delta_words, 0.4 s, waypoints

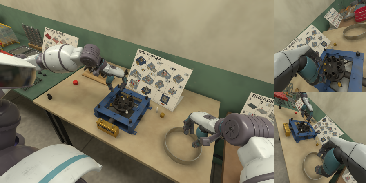R 257 528 319, 0 100 0, -14 0 99, 36, tips 21 30 153, 33 87 155, 9 86 154. L -84 588 664, 0 100 1, -92 1 -39, 34, tips 21 -31 153, 34 -84 154, 9 -85 155. Base. Camera 768, 4 68 74, 100 -6 0

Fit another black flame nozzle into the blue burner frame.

R right 0 open 1t500500500i500500500m500500500 L left 8 up 36 away 88 ccw 2 open 1t501501500i499499500m500500500 B500500500
